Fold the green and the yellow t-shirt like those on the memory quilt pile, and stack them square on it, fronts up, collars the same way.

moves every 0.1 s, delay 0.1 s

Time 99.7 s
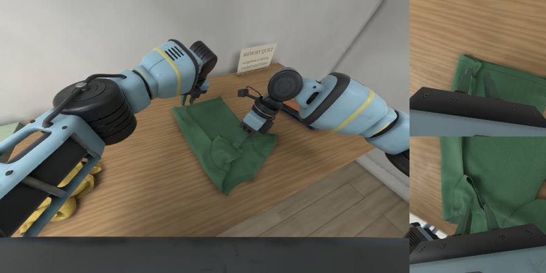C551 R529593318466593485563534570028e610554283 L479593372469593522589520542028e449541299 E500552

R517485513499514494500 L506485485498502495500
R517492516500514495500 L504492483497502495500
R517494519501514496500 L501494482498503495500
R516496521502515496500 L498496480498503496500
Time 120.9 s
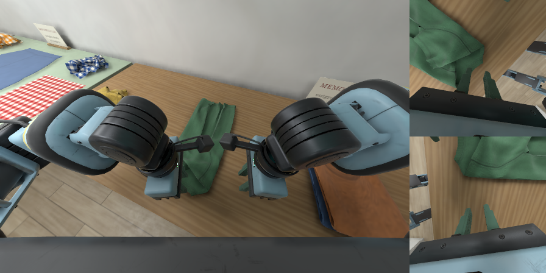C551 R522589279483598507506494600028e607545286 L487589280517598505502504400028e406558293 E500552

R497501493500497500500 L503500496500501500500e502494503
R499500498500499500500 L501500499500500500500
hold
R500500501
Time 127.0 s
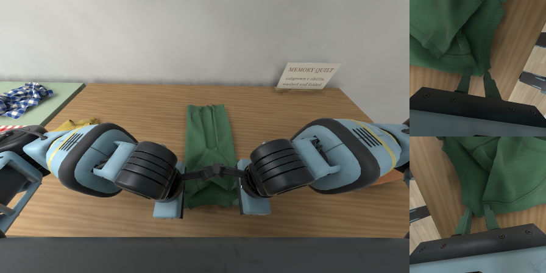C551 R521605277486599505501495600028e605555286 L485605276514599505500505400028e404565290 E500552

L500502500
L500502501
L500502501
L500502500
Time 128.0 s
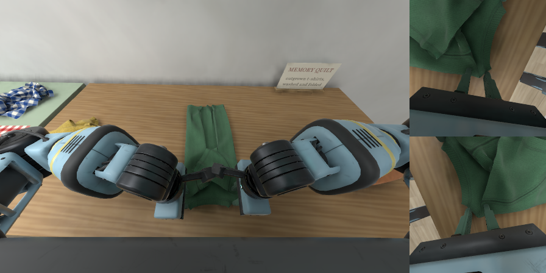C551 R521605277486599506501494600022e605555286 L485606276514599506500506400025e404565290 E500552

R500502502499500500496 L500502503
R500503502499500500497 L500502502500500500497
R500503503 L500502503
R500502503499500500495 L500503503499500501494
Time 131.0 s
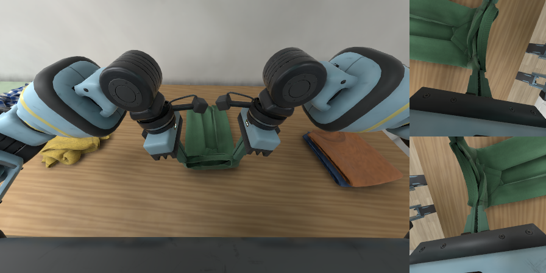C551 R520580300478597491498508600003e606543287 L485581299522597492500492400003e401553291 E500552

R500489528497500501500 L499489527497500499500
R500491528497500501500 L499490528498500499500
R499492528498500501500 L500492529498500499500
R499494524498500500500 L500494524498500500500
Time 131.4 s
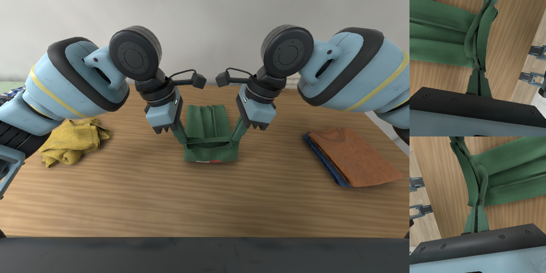C551 R520576312476596487498513599003e602542289 L485577311524596488500488401003e404551293 E500552

R500497517 L500496517499500500500
R500499509500500500500 L500498509
L500500503500500500500
hold
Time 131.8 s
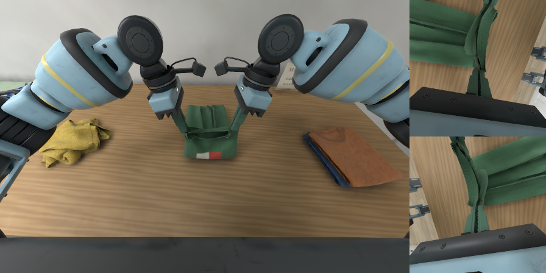C551 R520575317477596486498514599003e600542291 L485576316524596487500486401003e406550294 E500552

hold
R500500500
B501500500
B510500500
B524500500
R500502503499500500500 B536501500
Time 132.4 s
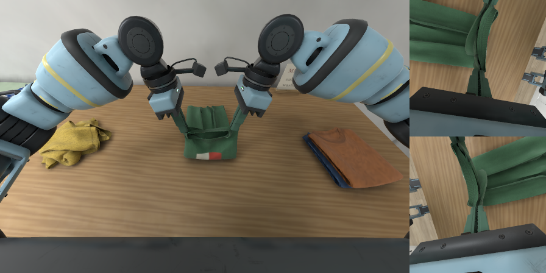C551 R520575317477596487498513599003e600542291 L485576316524596487500487401003e406550294 E500552

B538501500
B529501500
R500498497 L500498497
L500497495
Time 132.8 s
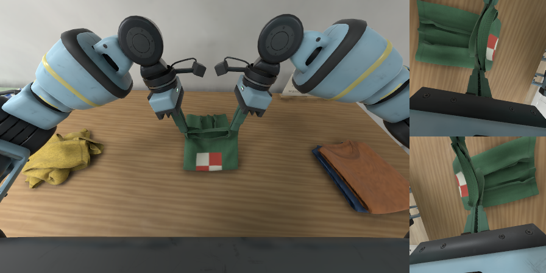C552 R520576316477596485498515599003e600541288 L485576315524596486500486401003e406550292 E500552

hold
hold
hold
hold
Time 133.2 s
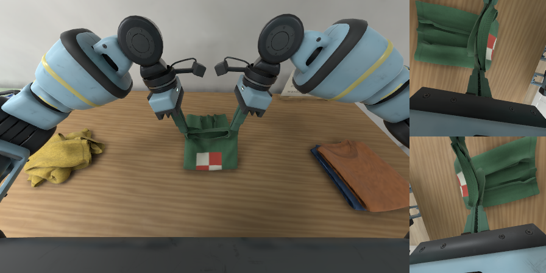C551 R520575316477596486498514599003e600542290 L484576316524596487500486401003e406550294 E500552

hold
hold
hold
R500500501 L500500501
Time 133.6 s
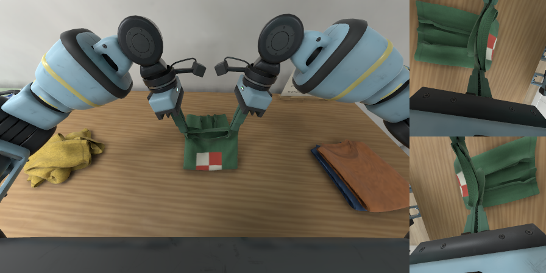C551 R520575317477596486498514599003e600542291 L484576316524596487500486401003e406550294 E500552

R500501505499500500500 L500501505499500500500
R500502511498500500500 L500502511
R500504519498500500500 L500504519498500500500
R499505525498499500500 L500505525497501500500
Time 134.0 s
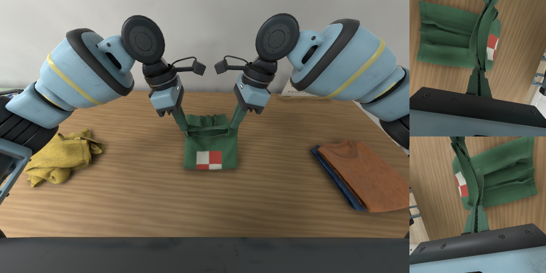C551 R520576321477596484498516599003e597542292 L484577320524596485500484401003e408550295 E500552

R499507526497499499500 L500506527497501501500
R499508526497500499500 L499507526497500501500
R499508525497500499500 L499508525497500501500
R500509524497500499500 L500509524497501501500
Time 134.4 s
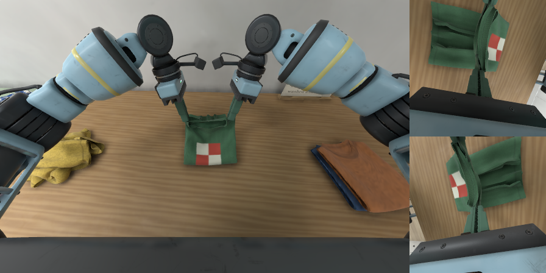C551 R519579333478595479497521598003e589543295 L484580332523595479499479402003e415550297 E500552

R500511523498500499500 L500510523498501501500
R500512521498500499500 L500511521498500501500
R500512519497499498500 L500511520498500501500
R499513519497499498500 L500512519497501502500
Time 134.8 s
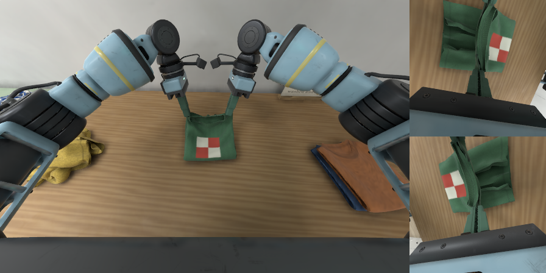C551 R519584342480594474497526597003e580544298 L484585341521595475498475403003e423549299 E500552

R499513517498500499500 L500513517
R500513515498500499500 L500513516498500501500
R500513514498500498500 L500513514498500502500
R499514512498499498500 L500514512498500502500
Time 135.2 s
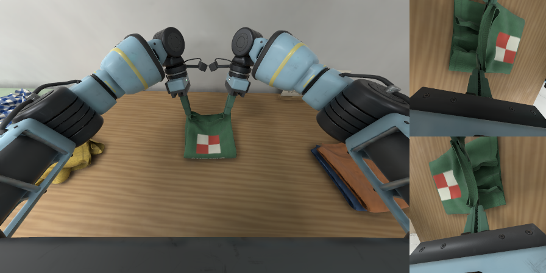C551 R519590349482594470497529596003e569545299 L484590348518594471498471404003e433548300 E500552

R499515510498499498500 L500515510498500502500
R500515508498500498500 L500515509498500502500
R500515506499500498500 L500515507498501502500
R500515505499499498500 L500514504
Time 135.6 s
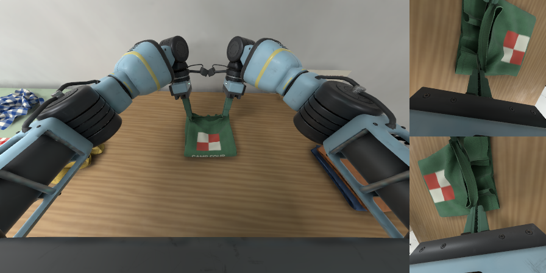C551 R519596352484593468497532595003e560545299 L484596351516593468498468405003e440548300 E500552

R500512503498499498500 L500512502499500502500
R499508501 L499509502
R500504500
hold
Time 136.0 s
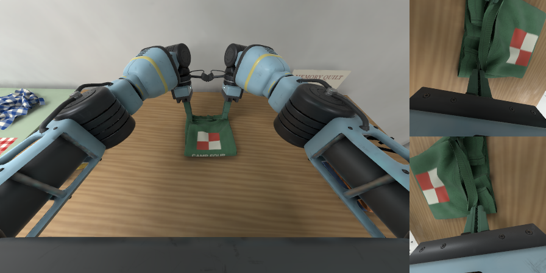C551 R519601353486593466497534594003e550546298 L484601352514593466499466406003e448548299 E500552

hold
hold
R498502500 L498503500
R496505500501501499500 L497505500501500500500
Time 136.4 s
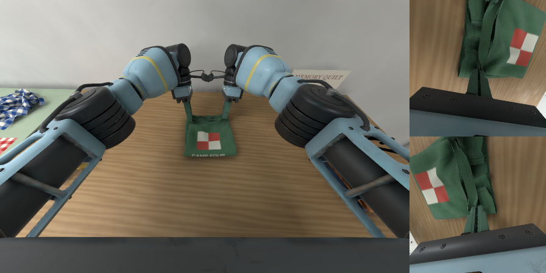C551 R519601353486593466497534594003e549546298 L483601352514593466499466406003e448548299 E500552

R496505501502501499500 L496505500502500500500
R498504501503500500512 L497504501503500500512
R499502502504500500500 L499501502503500500500
R500500504505500500523 L500499503504500500519
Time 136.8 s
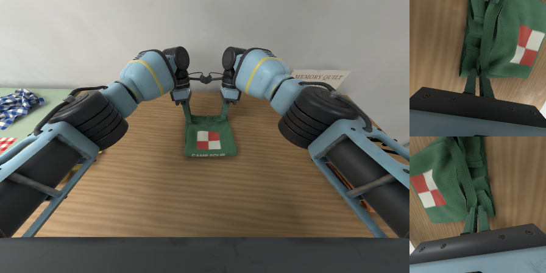C551 R518603354487595470498530595015e555548299 L482603353514594470499470405015e442550299 E500552

R500498506507501500500 L500498506507500500500
R500497508510501500512e525496501 L500498508510499500512e479499501
R500496511512501501500 L500497511512499500500
R500496513513501501506 L500496513513499500506
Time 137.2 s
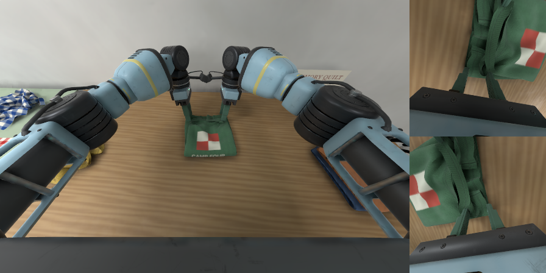C551 R518602357487597482499518598040e561547299 L482602356514597481499481402040e437550299 E500552

R500496515514501500500 L500496515514499500500
R500495515514501500500 L499496515514499500500
R499494515513501500500 L499494515513499500500
R499492514512501500500 L500492514512499500500
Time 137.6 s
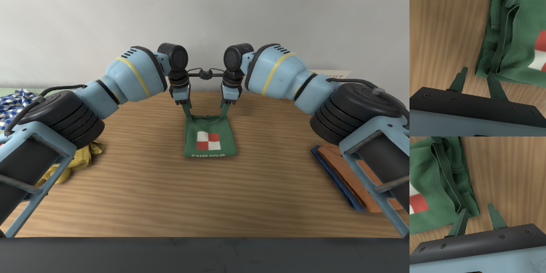C551 R517599364487599504500496600046e571546299 L482599363514599504501504400046e429550299 E500552

R500486511510500500500 L500486511511499500500
R501481508509500500500 L500481507509499500500
R500475502508501500500 L499475501507500499500
R499473496505501501500e513486498 L500474496505500500500
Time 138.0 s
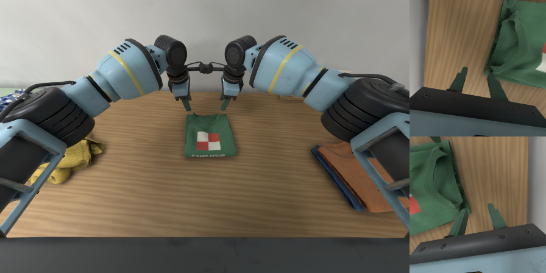C551 R517592367487597518501482598046e575542298 L482591366514597518502518402046e424547299 E500552

R500482496503500501500e509489499 L499482496
L500494498501500500500
L500501500
hold
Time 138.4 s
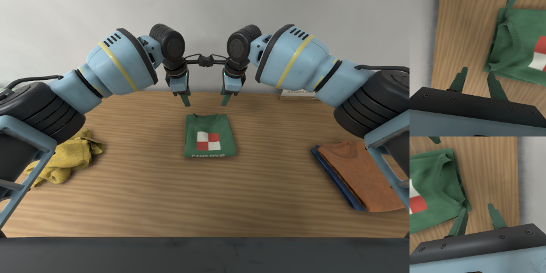C551 R517587366486597521501479598046e578540298 L482587365514597521502521402046e422546299 E500552

hold
R502499498499502500500 L499500499499498499500
R504499497498505501500 L498499498498495498500
R507498496497509503500 L495499496497491497500
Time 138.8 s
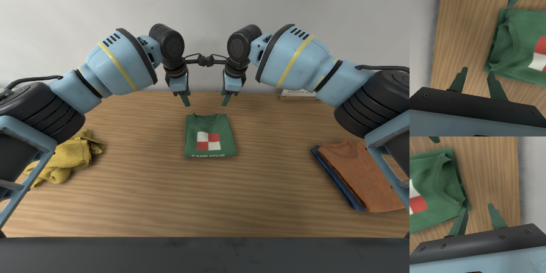C551 R518587365486597520505481598046e579540298 L482587365514597520506519402046e421546299 E500552

R509498494496513504497 L494498495496487497497
R510497493495515504500 L494498494495485496500
R510498493494515504500 L495498494494485495500
R509499493494515505500 L494498494494484495500e491498498
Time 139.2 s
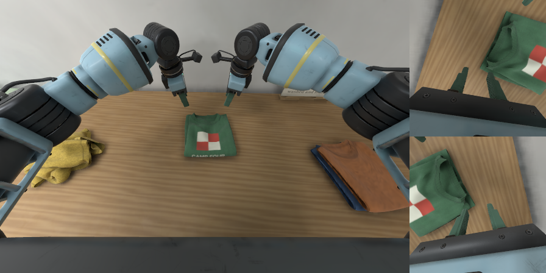C551 R522586363484597516526488596043e583541297 L479586362517597516527511404043e418547298 E500552

R509499494495516505500 L495499494495484496500e491499498
R508499493495516504500 L496499494495484496500
R506499493494515504500 L497499494494485495497
R504500494494515505497e508499497 L497499495494485495500
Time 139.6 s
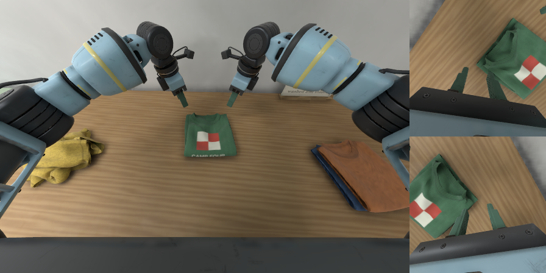C551 R526585360481597512549498587043e588541296 L477585360520597513550501413041e415547297 E500552

R503500495495516505500 L498500494495484495500
R502499495495516504500 L500500494495484495500
R501501494494515504500 L500500494494484496500
R500501494495515503500 L500500495494484497500
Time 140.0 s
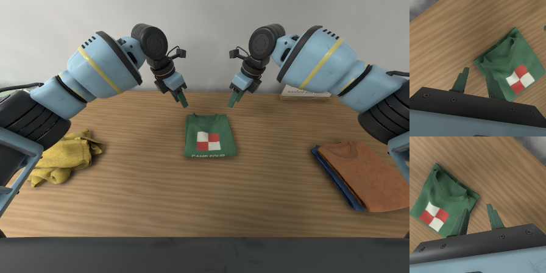C551 R527585357477597509568509573040e591542295 L477585357524597510569491428040e413549296 E500552

R500501495495515501500 L500501495494484498500
R499500495494515501500 L501502495494485499500
R498501495494515501497 L502502495494485499500
R498503495494515501500 L503503494494484499500
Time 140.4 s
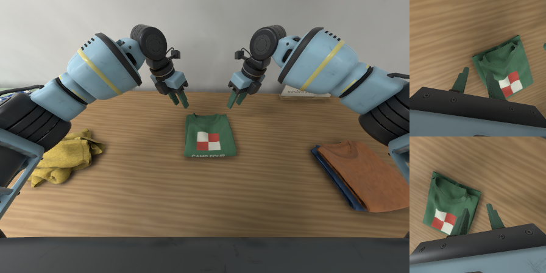C551 R526586355477597507582516554037e591543294 L477586355524597508584483448040e413550296 E500552

R498504495494515500500 L503503494494484500500
R497504495494515500500 L504504495494484500500
R496504495494515501500e498499501 L505504495494484499500
R495505496494515501500e499499500 L505505495494484499500
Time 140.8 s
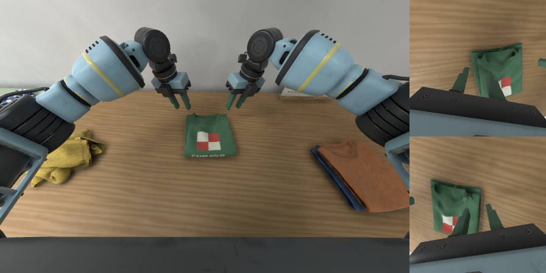C551 R525588353477597503592521532037e590543295 L479588352523597505594479472040e414551296 E500552

R494505496494515501500 L506505495494484499500e503502501
R493505496494515501500 L507505495494485499500e503500501
R493504496495514500500 L507504495494486499500
R495504497496510500500 L506504496495489499500
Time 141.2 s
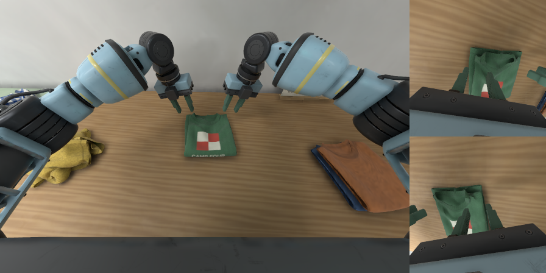C551 R522589351477597500597523509037e588543295 L482590350524597501597476496040e415552297 E500552

R496502498497506500500 L504502498497493499500
R498501499 L501501499
R499501500500501500500 L500501500500499500500
hold
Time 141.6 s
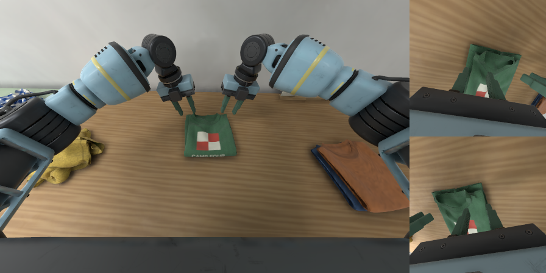C551 R521590350477597499597523503037e587544296 L483590350525597500597475503040e416553297 E500552

R501500500 L500500500
hold
R500502499 L500502499500500501500
R500506499500500499497 L500506499500500502500
R501511499 L501511498500500503500
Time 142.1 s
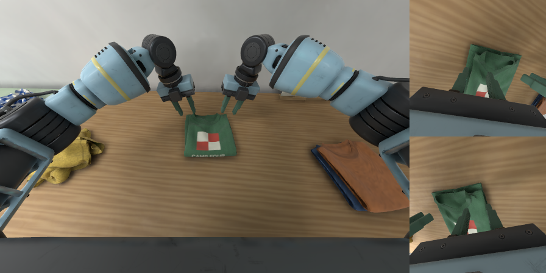C551 R521591350477597499597523503037e588544295 L483591349524597500597476503040e416553297 E500552

R500514499500500498500 L501515498500500504503
R501517499500500497500 L501517498500501504500
R500517499501499497500 L501518499500500505500
R500518499501500497500 L501518499500500505500
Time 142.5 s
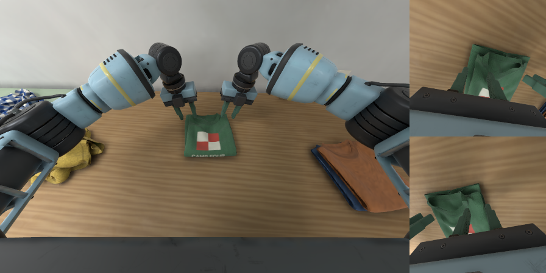C551 R521596350480598499598520503034e587546296 L483596349519598500598481503043e417555297 E500552

R500516500500500497500 L501516499500500504500
R500512500500500497500 L499512500500500503500
R500508500 L500507501
R500504500500500499500 L500503500
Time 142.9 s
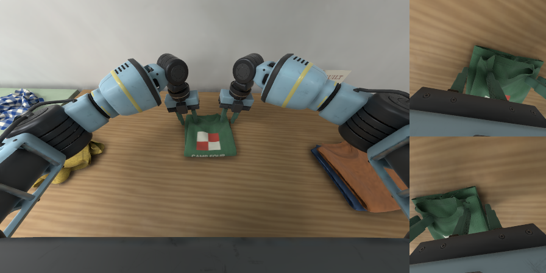C551 R521603350484599499599516503034e586549296 L483604348512599500599488503043e420557297 E500552

hold
L500500500
hold
hold
R500501500 L500502501
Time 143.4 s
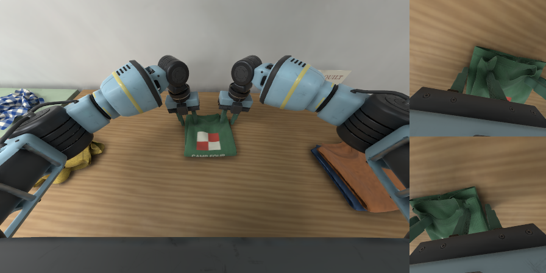C551 R521604350485599499599515503034e585549296 L483604348512599500599488503043e420557297 E500552

R500502500 L501503501
R499504500 L501504500
R499504500 L501503500
R500504500 L500503500
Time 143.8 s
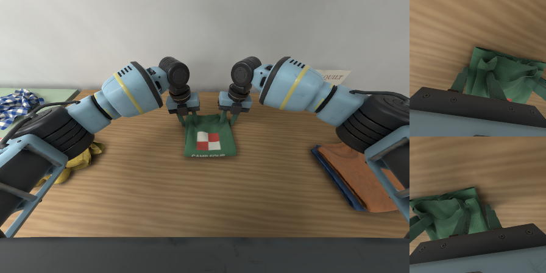C551 R521605350485599499599515503034e585550296 L483605349512599500599488503043e420558297 E500552

R500503500 L500503500
R500503500
R500503500500500499500
L500502500
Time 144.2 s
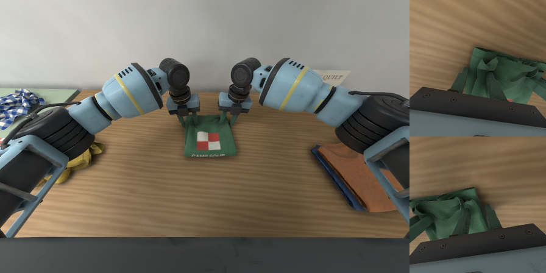C551 R521605350485599500599515503034e585550296 L483606349512599500599488503043e420558297 E500552

R499503500 L500503500
R499504500500500500500
L500502501500500501500
R500503500 L500503501
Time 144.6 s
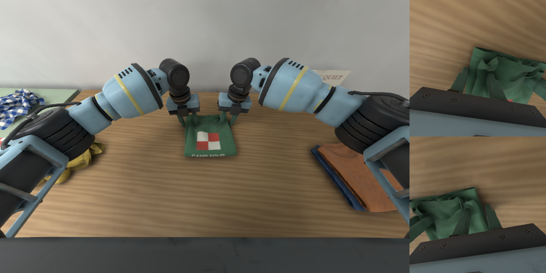C551 R521605350485599500599515503034e585550296 L483606349512599501599488503043e420558297 E500552

R500503500500500500497 L501503500500500500494
R499504500 L501503500
R499504500500500500496 L501503500500500499494
R499503500499500501500 L502503500
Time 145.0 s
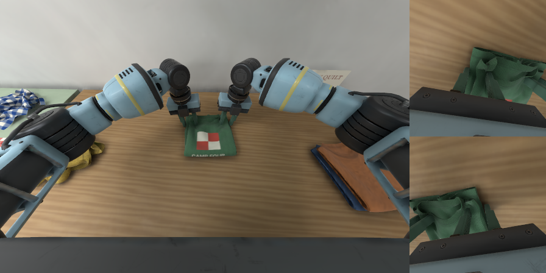C551 R521605350484599500599516503028e585551296 L484606349513599501599487503033e420559297 E500552

R499504500499500502495 L502503501500500499496
R498504500 L503503501500500499500
R499503500500500501497 L502503500500500498494
R499504500500500502500 L502503500500500497500
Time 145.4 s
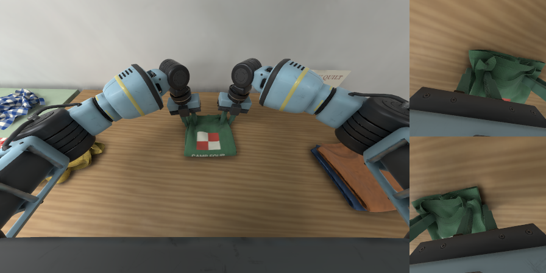C551 R520605350481598500598519503021e585551296 L485606349516599501599484502024e420559297 E500552

R499504500500500503496 L502503501499500498495
R498503500499500503500 L503503501499500498500
R498504500499500503496 L502503500500500497495
R498504500500500503500 L502503500500500495500
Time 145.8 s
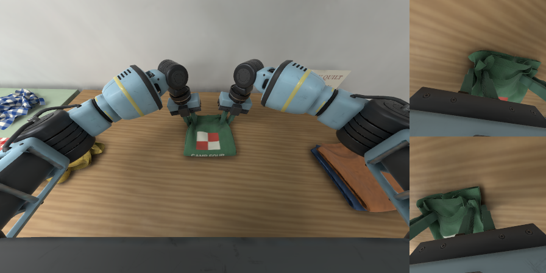C551 R519605350476597500597524503016e587552295 L486606349521598501598479503016e419560296 E500552

R498504500500500504494 L502503501500500495494
R498504500499500505500 L502503501500500494500
R498503500499500505494 L502503500500500493494
R498503500500500504494 L502502500500500495494
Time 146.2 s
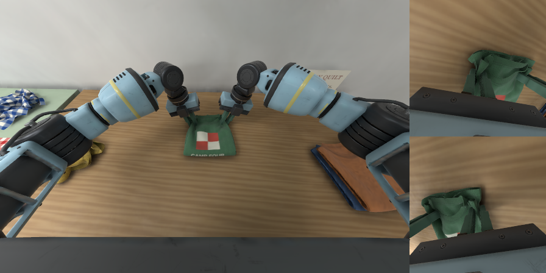C551 R519605350470595500595530503007e589554294 L487606349530595501595470502009e416563295 E500552

L502503500500500497500
R499504500499500501500
hold
hold
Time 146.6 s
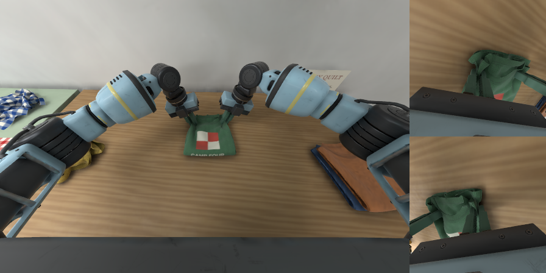C551 R518605350467595500594533503007e589555294 L488606349532595502595468502008e416564295 E500552

L500502501
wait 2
R499502499499500501500 L500501500499500499500
R499500498499500502500 L500498499499500498500
R500496497500500504500 L500493499500500496500
R500491497500500506500 L501489498500500494500
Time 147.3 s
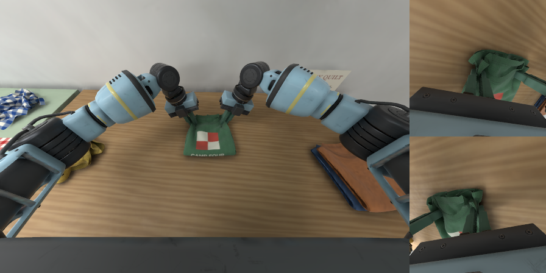C551 R518604349465594499594535503006e591555293 L488605348534594501594466503008e414564294 E500552

R500488497499500507500 L500487497500500493500
R500486497499500507500 L500486497500500493500
R500486497500500507500 L500485497500499493500
R500486497500500507500 L500485497500499493500
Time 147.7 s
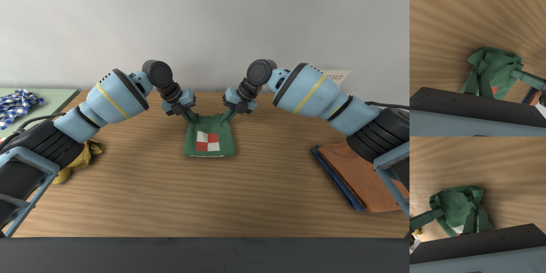C551 R518599348456590499590544503006e595555291 L488599347544590501590456503007e411564292 E500552

R501488497499500507500 L500486497500500493500
R500488497499500507500 L500487497500500493500
R500491498500500505500 L500490498500500494500
R500494499500500503500 L500494499
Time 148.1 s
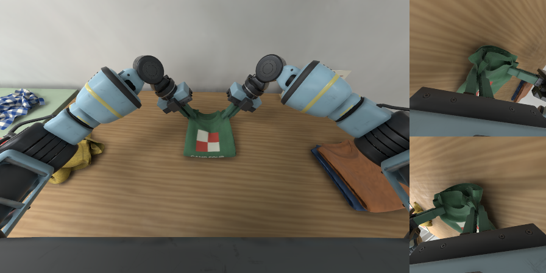C551 R518594347447585498585553502006e598556290 L488593346553585502585447503007e407565291 E500552

hold
L500499500500500499500
R500500500 L500500500
hold
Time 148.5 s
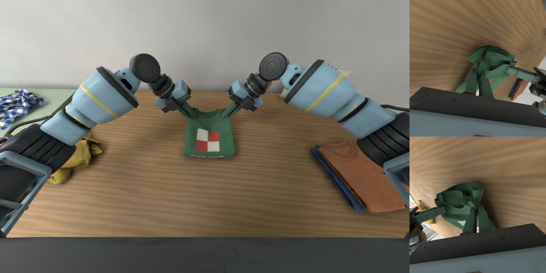C551 R518593347446584498584554502006e598556290 L488592346555584502584445503007e407565291 E500552

hold
hold
R500496499502500501500 L500497498502500500500
R500492497504500501500 L500492497504500500500
R500485494507499501500 L499485494507500499500
